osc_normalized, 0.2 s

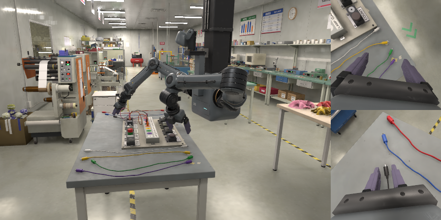R 473 -775 861, 34 -50 -80, -83 -55 0, 33. L 307 182 1000, -41 -28 -87, -57 82 0, 94. Base. Camera 815 1298 1408, -35 -91 -24, -93 36 1

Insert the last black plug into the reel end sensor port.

[0.006, -0.003, -0.017, 0.000, 0.000, 0.000, 0.30, 0.000, 0.000, 0.000, 0.000, 0.000, 0.000, -1.00, 0.000, 0.000, 0.000]
